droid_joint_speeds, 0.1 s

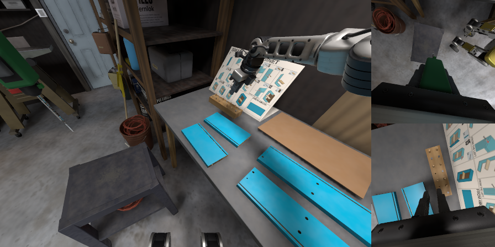R joints 104 22 -126 44 -57 62 -18, 666 -236 157, 29 11 -95, 53 -85 6, 19. L joints -6 136 24 99 -43 94 -42, 360 327 383, 1 1 -100, -90 -43 -1, 42. Torso joints 386. Base. Head 0 44. Camera 123 0 463, 72 0 -70, 0 -100 0

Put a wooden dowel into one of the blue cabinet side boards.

[-0.35, -0.18, -0.09, -0.40, 0.01, -0.17, 0.63, 0.82, 0.00, -0.01, 0.00, 0.00, -0.01, 0.00, -0.01, 0.71, 0.000, 0.000, 0.000, 0.00, 0.00, 0.00]
